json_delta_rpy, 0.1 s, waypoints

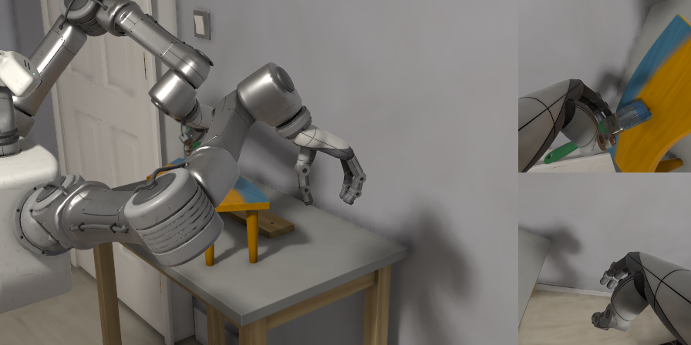R 484 -461 268, 1 0 -100, 91 -42 1, 53, tips 13 16 134, 25 85 136, 7 86 135, -11 86 131. L 500 2 237, 8 61 -79, -100 8 -3, 31, tips 14 -25 134, 26 -72 135, 8 -72 135, -11 -47 60. Base. Camera -323 -1370 745, 55 76 -34, 81 -59 -2

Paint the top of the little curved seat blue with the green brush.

{"right": {"position": {"x": -0.5, "y": 0.4, "z": 0.5}, "grip": 0.52, "thumb": {"thumb_x": -0.2, "thumb_y": -0.2, "thumb_z": 0.0}, "index": {"index_x": 0.0, "index_y": 0.3, "index_z": -0.3}, "middle": {"middle_x": 0.0, "middle_y": 0.1, "middle_z": 0.0}, "ring": {"ring_x": 0.0, "ring_y": 0.2, "ring_z": 0.0}}, "left": {"position": {"x": 5.7, "y": -57.5, "z": -0.9}, "rotation": {"roll": -0.4, "pitch": 0.0, "yaw": -8.5}, "grip": 0.15, "thumb": {"thumb_x": -3.0, "thumb_y": -43.1, "thumb_z": -17.1}, "index": {"index_x": -3.4, "index_y": 21.7, "index_z": -7.9}, "middle": {"middle_x": -1.5, "middle_y": 20.8, "middle_z": -9.8}, "ring": {"ring_x": 0.0, "ring_y": -0.1, "ring_z": 0.0}}}
